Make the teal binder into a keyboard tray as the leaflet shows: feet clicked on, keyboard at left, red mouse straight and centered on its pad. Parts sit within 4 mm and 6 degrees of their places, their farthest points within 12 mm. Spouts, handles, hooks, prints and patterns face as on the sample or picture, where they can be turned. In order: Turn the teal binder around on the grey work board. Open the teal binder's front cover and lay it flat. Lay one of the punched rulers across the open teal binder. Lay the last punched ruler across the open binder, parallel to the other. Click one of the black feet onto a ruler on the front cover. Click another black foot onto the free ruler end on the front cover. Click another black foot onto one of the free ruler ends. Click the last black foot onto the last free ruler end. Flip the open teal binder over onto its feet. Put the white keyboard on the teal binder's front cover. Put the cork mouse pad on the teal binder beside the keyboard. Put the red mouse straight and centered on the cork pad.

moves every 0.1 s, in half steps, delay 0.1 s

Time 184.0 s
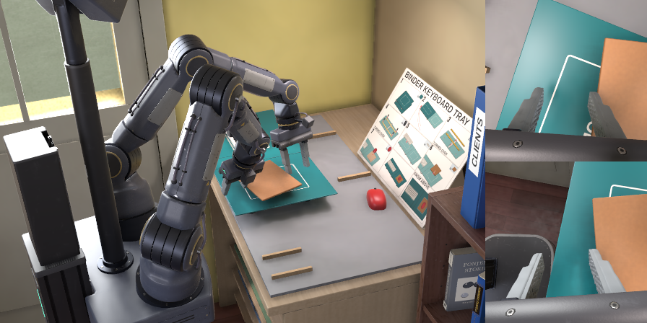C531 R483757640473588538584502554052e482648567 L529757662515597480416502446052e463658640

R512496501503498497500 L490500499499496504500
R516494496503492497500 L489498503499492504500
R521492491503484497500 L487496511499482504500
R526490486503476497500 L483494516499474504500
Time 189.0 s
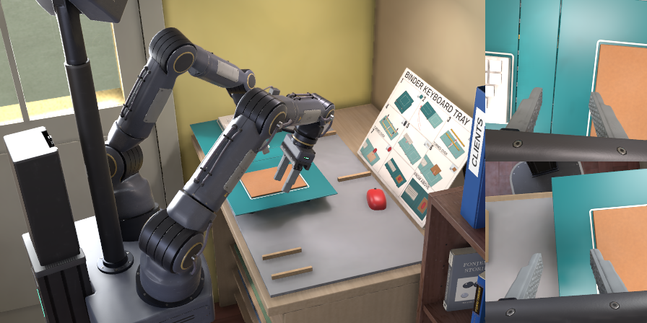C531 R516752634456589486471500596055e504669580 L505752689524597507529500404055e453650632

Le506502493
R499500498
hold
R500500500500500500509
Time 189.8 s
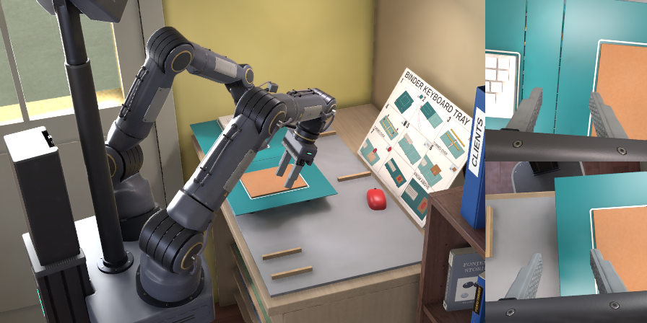C531 R518748635457589486468499595055e505668580 L503749690523597507529500404055e451649632

R554508508516474488500 L416498544
R556508508518474486500 L409498549e459484539
R554506508518474486500 L411498547e462488536
R554506506518474486500 L424498538e467492531
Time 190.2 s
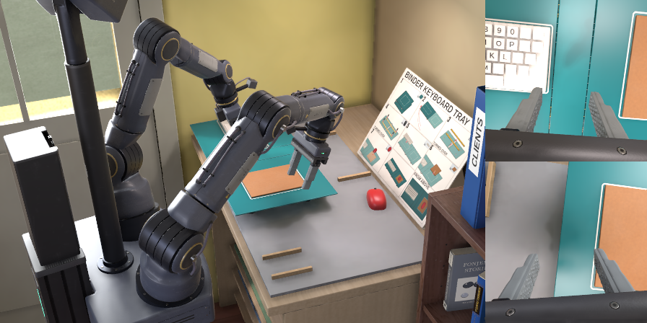C531 R529750636467594491451492587064e507671579 L486749700524597507529500404055e442645639

R554508508518474486500 L443498529
R554506508518474486500 L465498516
R552506507518474486500 L484498506
R552504507519474484500
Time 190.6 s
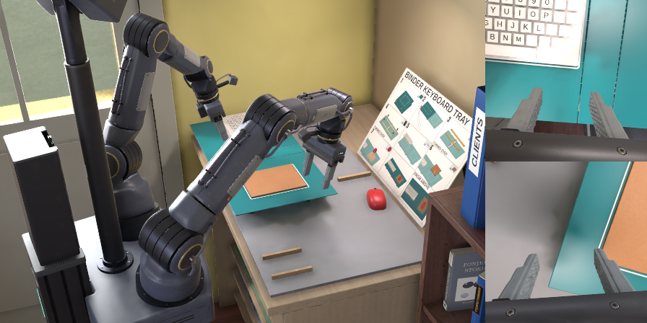C531 R541752638478597498434487574064e510673578 L474749706524597507529500404055e436644645

R552504507518474486500
R551504509518472486500
R551506509518474486500
R551506509518474486500
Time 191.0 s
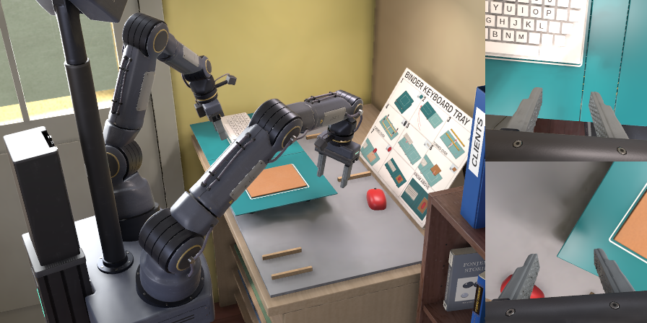C531 R552753640488599507420486558064e513675576 L473749707523597507529500404055e436644645

R552506507518474486500
R549504509518474486500
R551504509518474486500
R553504510518474486500
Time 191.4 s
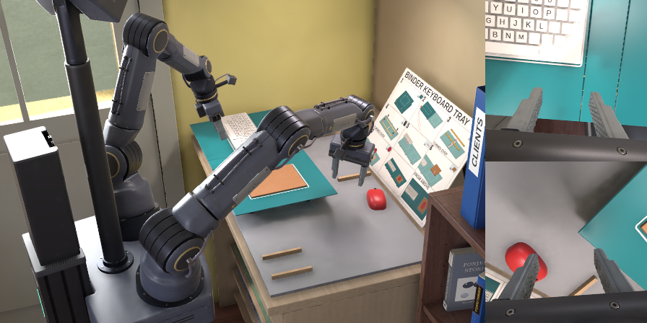C531 R563755643495598518409488539064e517678573 L473749707523597507529500404055e436644645

R551504509518474486500
R554504508518474486500
R551502511518474486500
R547504510518476488500
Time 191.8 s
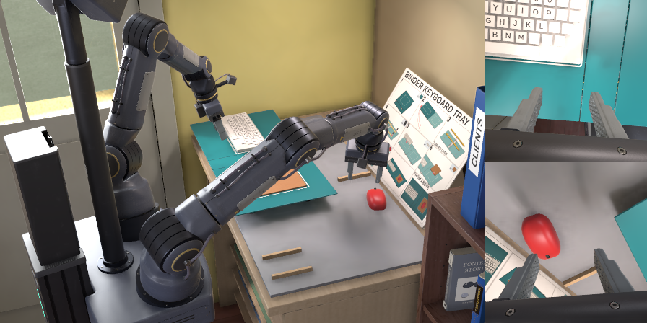C531 R575756645500595531402494519064e522684571 L473749707523597507529500404055e436644645

R538502506513482489500
R526502503508488492500
R510500503505494497500
hold
